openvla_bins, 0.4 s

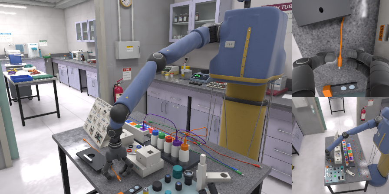R -148 415 1056, 2 96 27, 88 -15 46, 27, tips 0 -23 159, 15 23 161, -15 30 164. Base. Camera 690, -1 -96 -27

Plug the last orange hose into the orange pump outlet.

128 128 128 128 128 128 34 128 127 128 128 124 128 128 122 126 128 128 128
